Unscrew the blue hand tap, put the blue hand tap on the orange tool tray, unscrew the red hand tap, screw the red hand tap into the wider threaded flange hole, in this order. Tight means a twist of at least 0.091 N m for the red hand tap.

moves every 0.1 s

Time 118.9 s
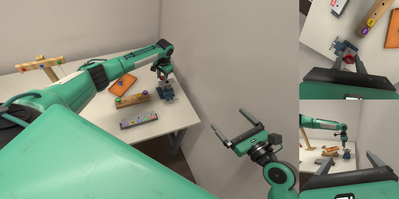C555 R571632324461515591588477541110e588653185 L519680411500600500424500564039e448612351

L499499499499445500500
L499499499500445501500
L500499499500446501500
L500500498500445500500e507506496
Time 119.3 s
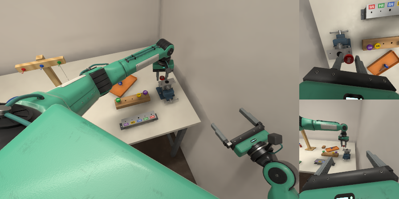C555 R571632324461515591588477541110e588653185 L519680411500600500400500497039e450615349

L499499499500445500500
L500498499500446500500
L500499498500446500500
L500500499500446501500
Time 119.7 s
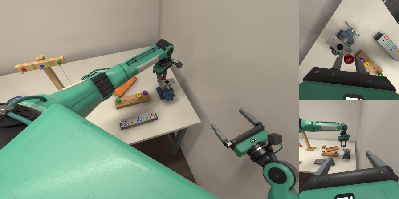C555 R571632324461515591588477541110e588653185 L519680411500600499443500418039e452619346

L500499499500445501500
L500499498500445500500e508507494
L499499499501445500500
L500499499500446501500
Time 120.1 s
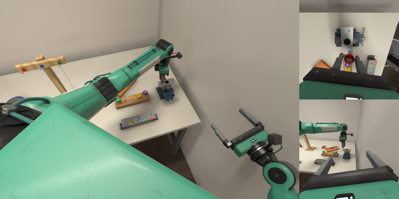C555 R571632324461515591588477541110e587653185 L519680412500600500513500401039e455623343

L500500498500450501496
L500499499500469500500
L500499499501494500484
L499499499501522500500e496494506
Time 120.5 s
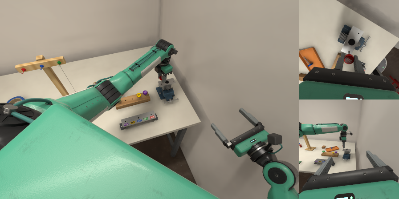C555 R571632324461515591588477541110e587653185 L519680412500600500552500414029e458625341

L499499499500544500500
L499499499500553500500
L499499499500555500500
L499498499500555500500e493489510
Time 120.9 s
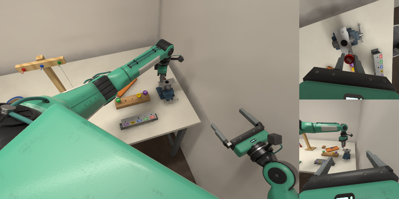C555 R571632324461515591588477541110e587653185 L519680412500600500475500403029e455622344

L499498499500555500500
L499498499500554500500
L500498499500555499500
L499498499500555499500
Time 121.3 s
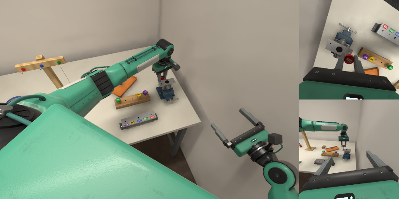C555 R571632324461515591588477541110e587653185 L519680411500600499412500453029e452618347

L499498499501554500500e497489507
L499498499501555500500
L499498499500555500500
L499498499500555500500
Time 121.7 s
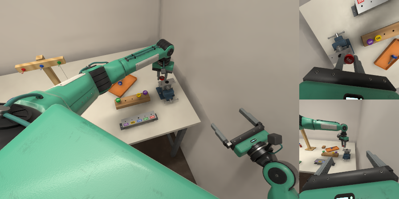C555 R571632324461515591588477541110e587653185 L519680411500600500406500534029e450614350

L499498499500555500500
L499498499500554500500e498489506
L499498499500554500500
L498498499500555500500
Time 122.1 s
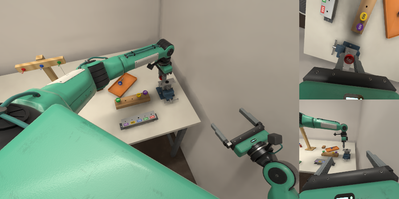C555 R571632324461515591588477541110e587653185 L519680411500600499462500593029e448610352

L498497499501554500500
L498497500501555500500
L498497500500555500500
L498497500500554500500
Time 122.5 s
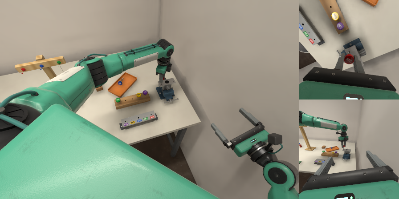C555 R571632324461515591588477541110e587653185 L519680411500600499543501590029e447607354

L498497500501555500500e501490506
L499497500501555500500
L499497500501554500500
L499497500501555499500
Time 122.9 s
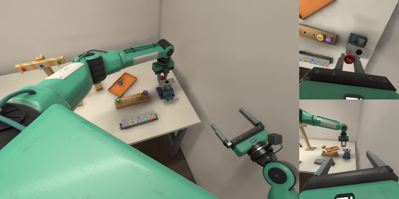C555 R571632324461515591588477541110e587653185 L519680411500600500596500529029e447604355

L499497501500555500500
L499497501501554500500
L499497501501550499500
L499497501500532500500e502493502
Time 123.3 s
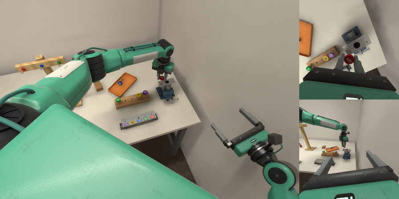C555 R571632324461515591588477541110e587653186 L519681411500600499589500455029e447602357

hold
hold
hold
L499497500501476500510
